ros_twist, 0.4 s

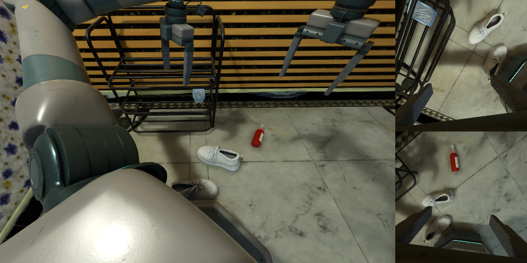R 639 107 607, 0 0 -100, 0 -100 0, 128. L 438 490 560, -12 3 -99, -14 -99 -1, 128. Camera 108 55 878, 45 43 -78, 70 -72 0

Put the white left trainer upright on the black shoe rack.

right_twist: {linear: {x: 0.000, y: 0.000, z: 0.000}, angular: {x: 0.00, y: 0.00, z: 0.00}}
right_gripper: {position: 0.128}
left_twist: {linear: {x: -0.066, y: -0.117, z: -0.197}, angular: {x: 0.04, y: 0.24, z: -0.27}}
left_gripper: {position: 0.128}
